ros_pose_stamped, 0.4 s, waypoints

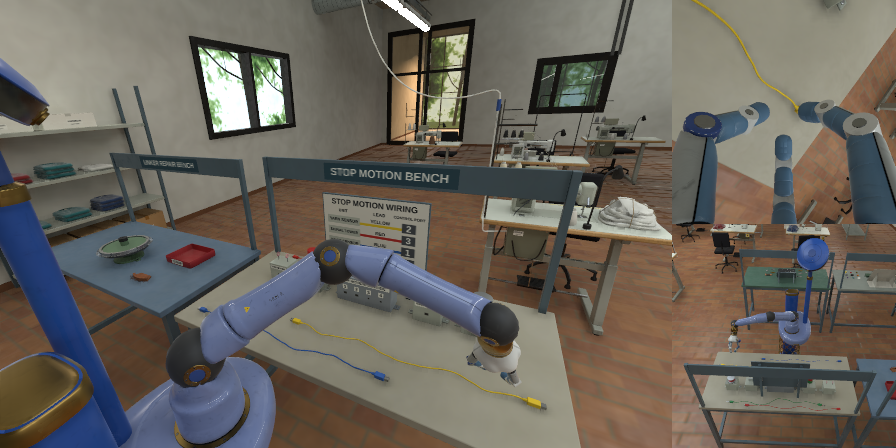R 403 -572 1005, 51 -14 -85, 18 -95 26, 32, tips 0 -24 146, 21 12 146, -21 12 146. Base. Camera -237 -474 1604, 84 40 -37, 42 -91 -5
pose: {position: {x: 0.4031, y: -0.5717, z: 1.0047}, orientation: {x: 0.954, y: 0.120, z: 0.253, w: 0.103}}
gripper: {position: 0.0319}
thumb: {thumb_x: 0.0000, thumb_y: -0.0241, thumb_z: 0.1463}
index: {index_x: 0.0208, index_y: 0.0118, index_z: 0.1463}
middle: {middle_x: -0.0208, middle_y: 0.0115, middle_z: 0.1463}
base: {forward: 0.0000, left: 0.0000, turn_left: 0.000}

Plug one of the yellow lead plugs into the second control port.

pose: {position: {x: 0.4396, y: -0.6122, z: 0.9671}, orientation: {x: 0.946, y: -0.084, z: 0.256, w: 0.181}}
gripper: {position: 0.0324}
index: {index_x: 0.0210, index_y: 0.0115, index_z: 0.1463}
middle: {middle_x: -0.0211, middle_y: 0.0116, middle_z: 0.1464}
